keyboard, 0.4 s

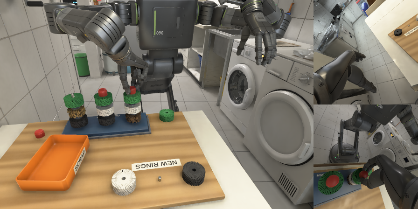R -82 253 555, 0 100 1, 48 -1 88, 21, tips 15 28 125, 23 64 125, 6 64 125, -10 43 56, -22 42 51. L 317 162 621, 0 100 0, -20 0 98, 96, tips 15 12 123, 21 -106 124, 4 -106 125, -13 -107 122, -28 -104 102. Base. Camera 421, 0 49 87, 100 -1 0

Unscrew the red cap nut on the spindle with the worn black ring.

R> a1 e4 x13 thumb -1 -15 4 index 1 8 2 middle 0 8 3 L> a1
